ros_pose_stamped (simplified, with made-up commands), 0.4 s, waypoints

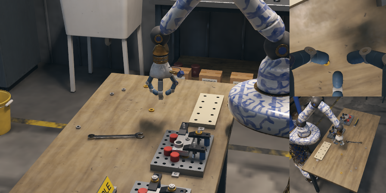R 489 60 106, -2 -1 -100, 76 65 -2, 33, tips 0 -24 132, 21 12 133, -21 12 133. Base. Camera 62 1723 944, 26 -86 -44, -96 -28 -2
pose: {position: {x: 0.4887, y: 0.0604, z: 0.1064}, orientation: {x: -0.421, y: -0.907, z: 0.008, w: 0.005}}
gripper: {position: 0.0330}
thumb: {thumb_x: 0.0000, thumb_y: -0.0242, thumb_z: 0.1323}
index: {index_x: 0.0213, index_y: 0.0122, index_z: 0.1326}
middle: {middle_x: -0.0215, middle_y: 0.0123, middle_z: 0.1329}
base: {forward: 0.0000, left: 0.0000, turn_left: 0.000}

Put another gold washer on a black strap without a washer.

pose: {position: {x: 0.5453, y: 0.0005, z: 0.0540}, orientation: {x: -0.443, y: -0.897, z: 0.004, w: 0.001}}
gripper: {position: 0.0332}
thumb: {thumb_x: 0.0000, thumb_y: -0.0240, thumb_z: 0.1322}
index: {index_x: 0.0206, index_y: 0.0116, index_z: 0.1327}
middle: {middle_x: -0.0207, middle_y: 0.0116, middle_z: 0.1329}
base: {forward: 0.0001, left: 0.0001, turn_left: 0.000}
